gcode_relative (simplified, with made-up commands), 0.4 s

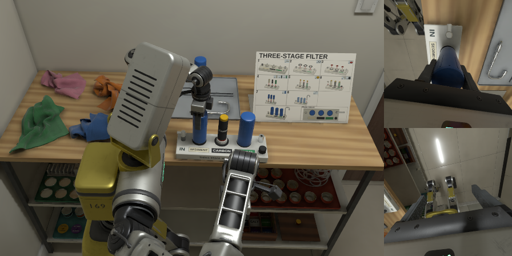R 309 -144 1112, 0 0 -100, 0 -100 0, 110. L 222 356 990, 0 0 -100, 22 98 0, 55. Base. Camera 196 -675 1938, 0 72 -69, 100 1 1

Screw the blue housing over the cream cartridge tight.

T2 G91 G1 X0.0 Y0.0 Z0.0 A0.0 B0.0 C0.0 S66.3
